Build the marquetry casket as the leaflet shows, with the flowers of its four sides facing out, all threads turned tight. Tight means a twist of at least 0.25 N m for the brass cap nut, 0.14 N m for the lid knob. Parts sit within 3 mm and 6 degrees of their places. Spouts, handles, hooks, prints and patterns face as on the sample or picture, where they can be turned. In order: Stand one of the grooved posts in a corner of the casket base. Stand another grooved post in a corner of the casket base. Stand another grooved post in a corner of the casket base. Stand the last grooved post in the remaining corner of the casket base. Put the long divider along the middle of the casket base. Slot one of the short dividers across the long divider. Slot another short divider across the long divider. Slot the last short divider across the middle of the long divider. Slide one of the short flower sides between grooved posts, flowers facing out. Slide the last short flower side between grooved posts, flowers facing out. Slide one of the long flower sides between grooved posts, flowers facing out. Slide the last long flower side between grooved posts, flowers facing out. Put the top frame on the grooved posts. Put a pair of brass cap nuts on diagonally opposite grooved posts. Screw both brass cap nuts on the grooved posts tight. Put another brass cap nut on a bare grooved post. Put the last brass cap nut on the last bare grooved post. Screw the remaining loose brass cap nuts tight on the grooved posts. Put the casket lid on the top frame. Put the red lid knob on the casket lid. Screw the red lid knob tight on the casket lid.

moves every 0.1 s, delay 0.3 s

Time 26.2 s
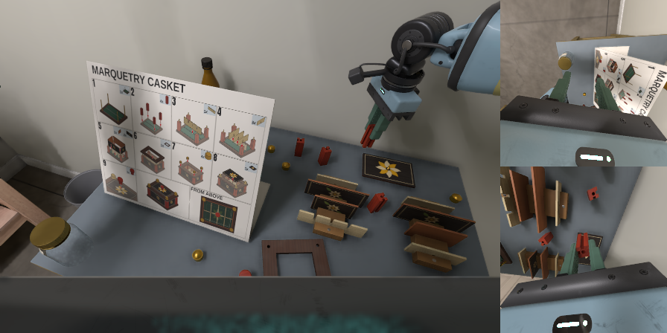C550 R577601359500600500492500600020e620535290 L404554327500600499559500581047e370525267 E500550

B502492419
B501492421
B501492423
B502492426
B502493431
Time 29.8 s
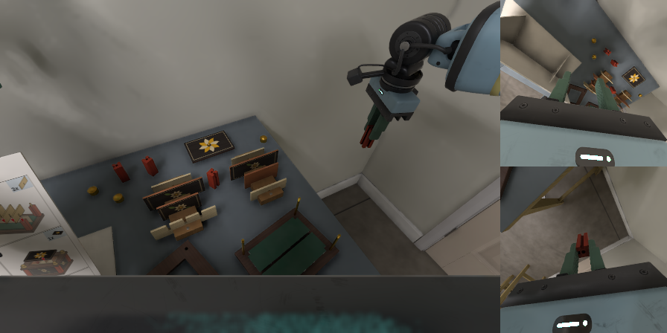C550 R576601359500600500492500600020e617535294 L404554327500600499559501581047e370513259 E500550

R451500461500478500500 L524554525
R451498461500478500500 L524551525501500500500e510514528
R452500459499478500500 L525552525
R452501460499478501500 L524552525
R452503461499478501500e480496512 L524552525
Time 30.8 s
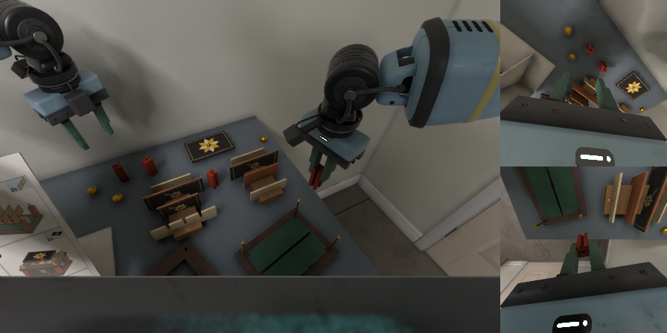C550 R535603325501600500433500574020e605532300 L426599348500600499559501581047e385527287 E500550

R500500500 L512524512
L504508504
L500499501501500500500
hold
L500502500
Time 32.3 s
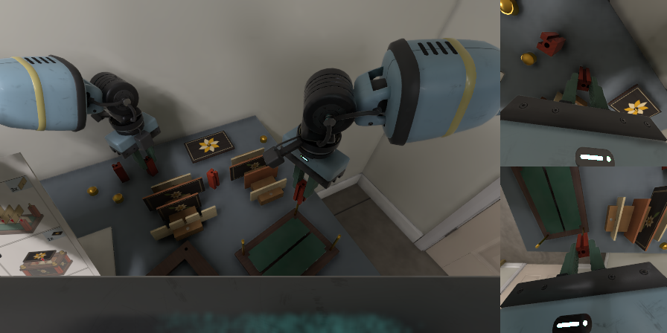C550 R531608323500600501439499579020e603534302 L436628357500600500557500582020e397540299 E500550

R500512500 L500491500
R500525500 L500481500
R500530500 L500473500e498483497
R500528500 L500473499
R500524500 L500482500
R500518500 L500494500
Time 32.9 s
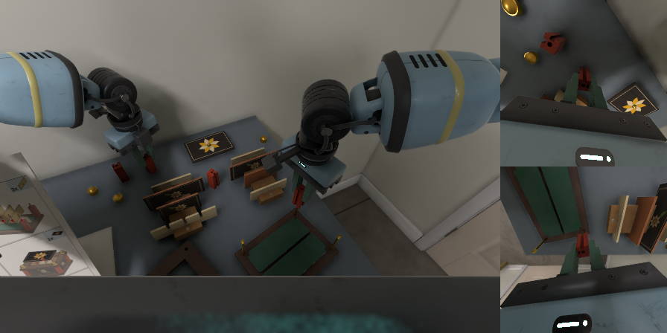C550 R531615323500600500439500579020e602539303 L436623357500600500557500582020e396536298 E500550

R500511500
R500506500
hold
hold
hold
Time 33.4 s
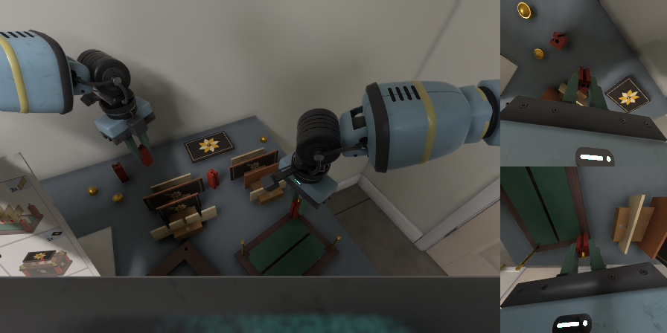C550 R531625323500600501439499579020e601544304 L436617357500600500557500582020e395534297 E500550

R500501500500500500514 L515485485500501500500
L531470470500502500500
L538463464500503500500
R500499499 L539467463499503500500
R500491500e500492500 L540473462499503500500
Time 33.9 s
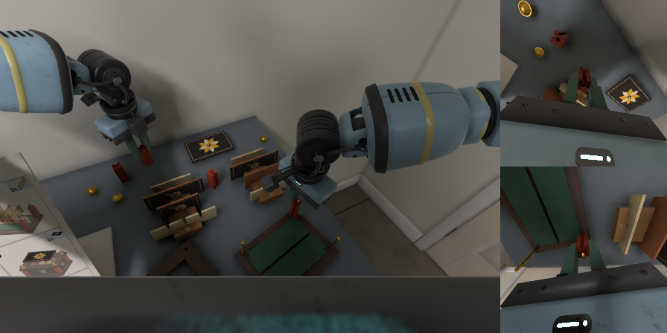C550 R531625323500600501439499579028e601544304 L441613353500600501558499582020e394529295 E500550

R500482502e502486499 L540480461499503500500e512479500
R500472506 L542488459500503500500
R500466512 L544494458500503500500
R500467526 L545498457499503500500
R500470539 L545499457499503500500
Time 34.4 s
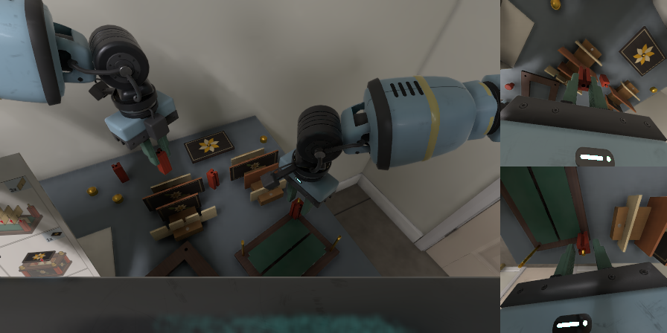C550 R531620323500600501439499579034e602539303 L461598332500600500562500578020e399518294 E500550

R500472546499500500500 L545500457500503499500e535488510
R500475543 L545501457500503499500e540487509
R500485527 L545502457
L545505457500503500500
R501501500 L545508457500503500500
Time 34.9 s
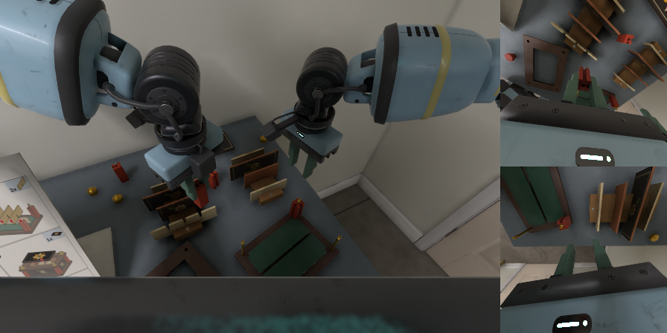C550 R531603341500600500439500579034e597534304 L485597308500600501566500575020e417512300 E500550

L544510457500503499500
L542513460499503499500e555502501
L537514464499503500500
L523509478
L508504493
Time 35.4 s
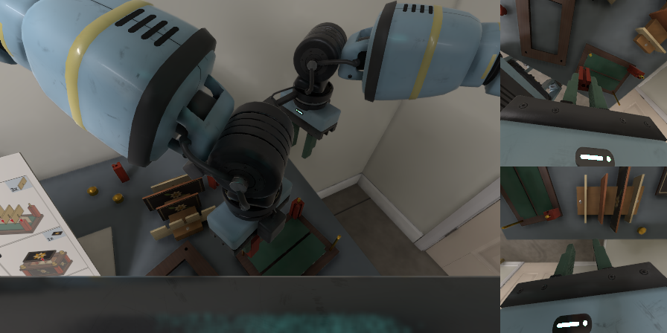C550 R531601346500600500439500579034e596534305 L509601285500600500570500571020e445511303 E500550

L500501501500500499500
hold
hold
hold
L501502496
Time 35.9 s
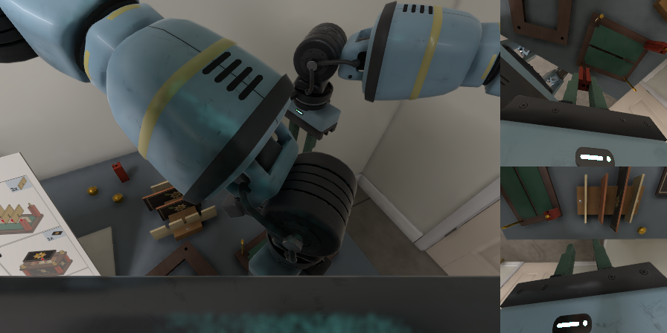C550 R531601346500600500439500579034e596534305 L517605277500600500572500570020e454512303 E500550

L501504492500501500500
L501506493500504500500
L501507497500506499500
L501507499500507500500
L500506500500507500500
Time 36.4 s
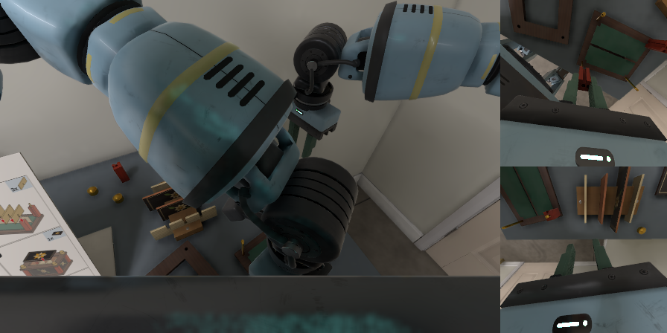C550 R531601346500600500439500579034e596534305 L517606275500600500572500569020e456513303 E500550

L500504500500505500500
hold
hold
L500512500
L500525501
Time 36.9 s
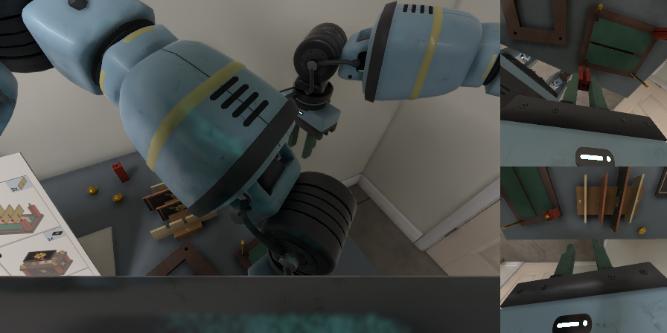C550 R531601346500600500439500579034e596534305 L517609275500600500580500561020e456515304 E500550

L501531500
L501529500
L500524500
L499518500
L500511500e506504500
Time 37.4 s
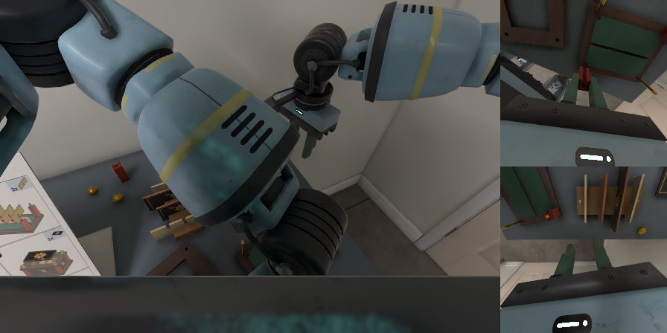C550 R531601345500600500439500579034e596534305 L517619275500600499580500561020e461522305 E500550

L500506500
hold
hold
hold
R475508502500496500513 L500503501500500500514
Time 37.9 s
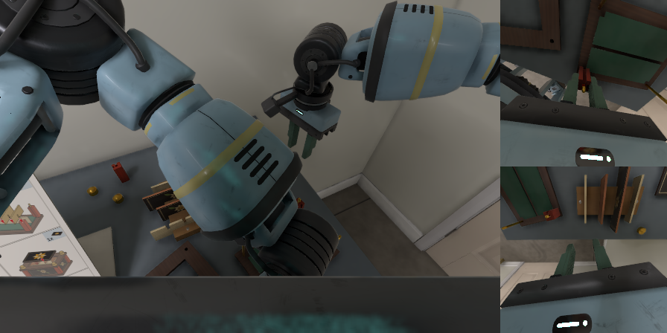C550 R531601345500600500439500579034e596534305 L517625274500600499580500561020e463524305 E500550

R451516503500491500500
R439520504500489499500
R439519504500489500500e442512511 L499499500
R440519502500489500500 L500490499
R441520503501489500500 L501481499
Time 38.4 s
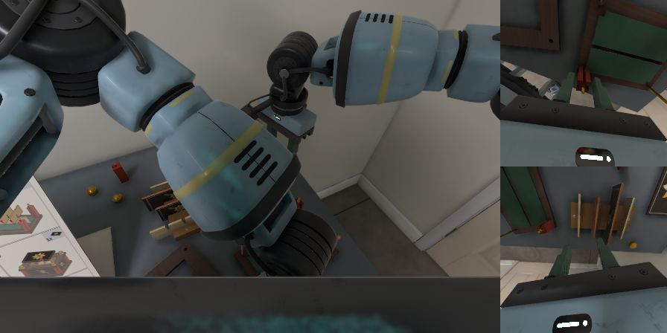C550 R514606346500600500431500572047e581538310 L517626274500600499580500561034e463525305 E500550

R440520503501489500500 L500473500
R444518503501490501500 L500470500
R464511502501493501500 L500480500
R487505501
hold
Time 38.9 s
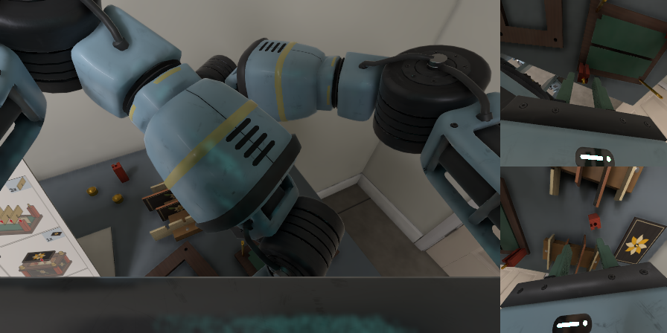C550 R483617348500600500418500557047e548547309 L517616274501600500580500561034e459518304 E500550

L501500500
hold
hold
R499510498499503500500
R499520496499506500500
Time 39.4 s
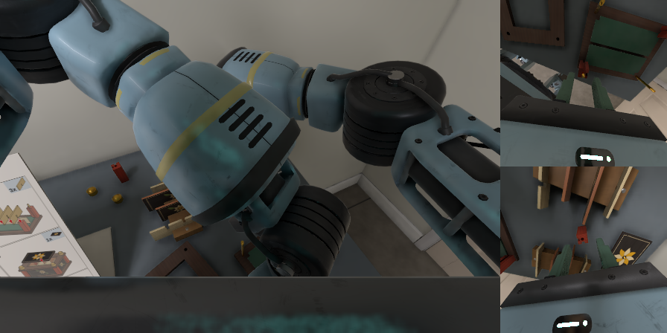C550 R479618348500600500416500555047e545548309 L517614274500600499580500561034e458517304 E500550

R499523496
R500519499500501500460
R500512500500500500460
R500506499500500500460
R500502500
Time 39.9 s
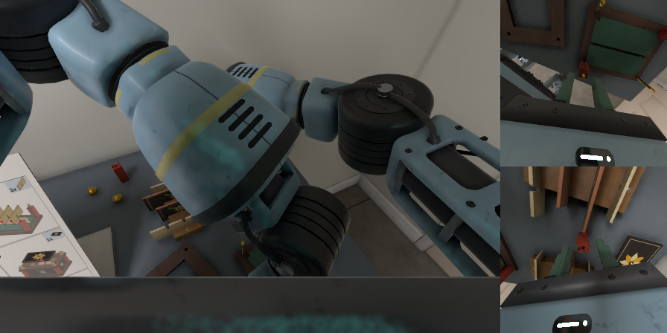C550 R479626347500600500419500559040e544553308 L517614274500600499580500561034e458517304 E500550

hold
hold
L482485512
L464470523
L456463528e436476494
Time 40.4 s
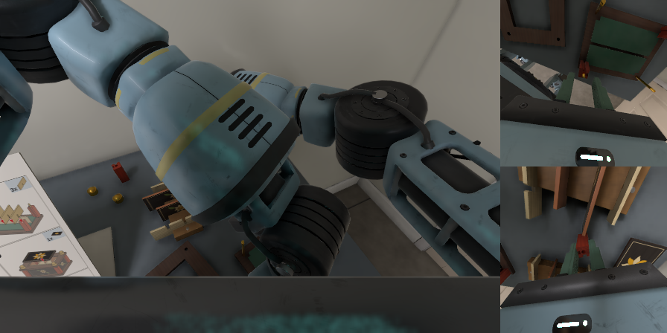C550 R479628347500600500419500559020e543554308 L517614275500600500580500561034e458517304 E500550

L456463527e437480489
L457463527e437485485
L457464526e439490482
L456464527e443492478
L456464527
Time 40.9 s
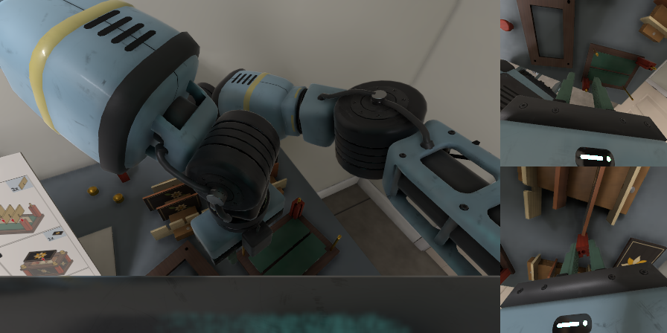C550 R479628347500600500419500559020e543554308 L496596289501600500580499561034e426508301 E500550

L457464527
R500500500 L457464527
R500492500 L457463528
R501482499 L457463528499500500500e469502476
R503473495 L458464527e476500478
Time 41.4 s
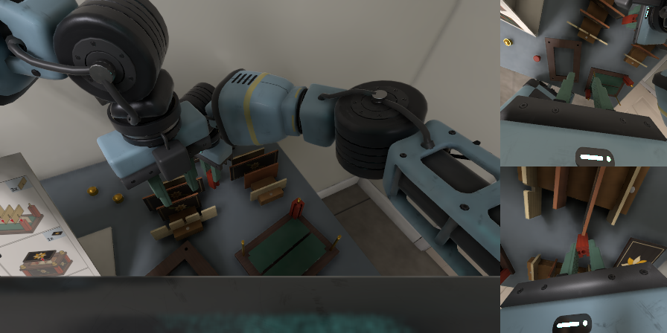C550 R479628347500600500419500559020e543554308 L473576303501600500580499561034e398506288 E500550

R505471487500501500500 L459466526500500501500e482502483
R512475474500503500500 L466471521e488500487
R517481462500504500500 L474478516
R522487452499505500500 L485488510
R523484447499505500500e534477500 L495494505
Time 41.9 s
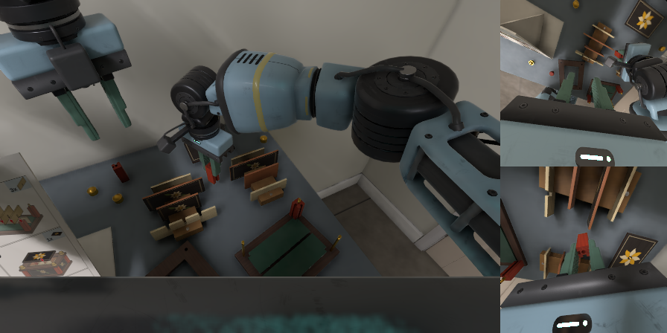C550 R481615341500600501421499561020e551545310 L451557317501600500580499560034e385507276 E500550

R524484444499505500500e530476498
R524485443499505499500
R524488444499506499500
R523488448499505500500
R516493464499503500500
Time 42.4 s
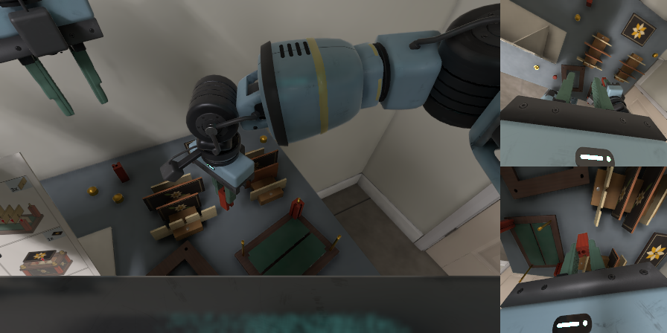C550 R493607313500600501426499568020e569533311 L447555320500600500580500561034e384508276 E500550

R506498484
hold
R499501500
hold
hold
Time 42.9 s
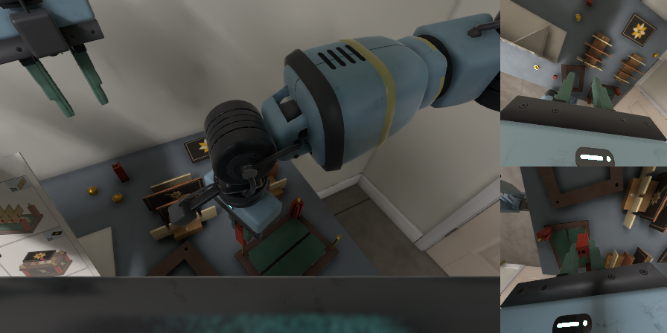C550 R500604298500600500430500571020e574529309 L447554320500600500580500561034e384507276 E500550

R500503500
R499506501500501501500
R499507501500503501500
R500507501500506500500
R500507500500508500500
